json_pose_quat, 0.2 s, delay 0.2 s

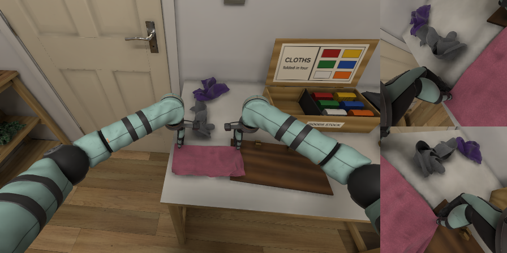R 571 -127 25, -37 -2 -93, 93 5 -37, 0, tips 11 36 104, 18 43 106, 5 44 105. L 568 88 22, -37 1 -93, -93 2 37, 0, tips 12 -31 105, 18 -42 105, 4 -43 105. Base. Head 5 38. Camera 160 7 563, 68 7 -73, 9 -100 -1
{"right": {"position": [0.571, -0.127, 0.025], "rotation": [0.133, -0.675, -0.713, 0.137], "gripper": 0.000, "thumb": [0.011, 0.036, 0.104], "index": [0.018, 0.043, 0.106], "middle": [0.005, 0.044, 0.105]}, "left": {"position": [0.568, 0.088, 0.022], "rotation": [0.133, 0.688, -0.700, -0.136], "gripper": 0.000, "thumb": [0.012, -0.031, 0.105], "index": [0.018, -0.042, 0.105], "middle": [0.004, -0.043, 0.105]}, "base": [0.000, 0.000, 0.000], "head": [0.088, 0.664]}

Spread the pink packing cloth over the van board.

{"right": {"position": [0.574, -0.127, 0.025], "gripper": 0.025, "thumb": [0.013, 0.021, 0.104], "index": [0.018, 0.057, 0.105], "middle": [0.003, 0.058, 0.105]}, "left": {"position": [0.572, 0.088, 0.021], "rotation": [0.132, 0.688, -0.701, -0.136], "gripper": 0.025, "thumb": [0.013, -0.021, 0.104], "index": [0.018, -0.059, 0.105], "middle": [0.003, -0.058, 0.105]}}
